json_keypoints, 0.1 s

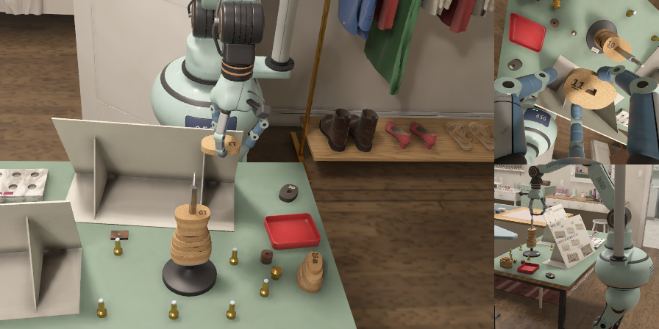R 528 -5 317, 1 1 -100, -1 -100 -1, 61, tips 0 -37 146, 34 19 147, -34 19 146. Base. Camera 1527 -155 991, -80 15 -58, 12 99 9
{"arm": {"points": [526.5, -5.5, 437.1, 528.3, 35.7, 317.4, 527.3, -45.3, 316.9], "thumb": [0.0, -37.3, 146.3], "index": [34.0, 19.0, 146.5], "middle": [-34.2, 19.4, 146.4]}, "base": [0.0, 0.0, 0.000]}

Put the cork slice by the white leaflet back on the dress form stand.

{"arm": {"points": [554.4, -33.9, 437.9, 554.4, -0.4, 318.0, 556.3, -66.5, 317.8], "thumb": [0.0, -37.5, 146.3], "index": [23.1, 17.9, 144.5], "middle": [-23.2, 18.4, 144.4]}}
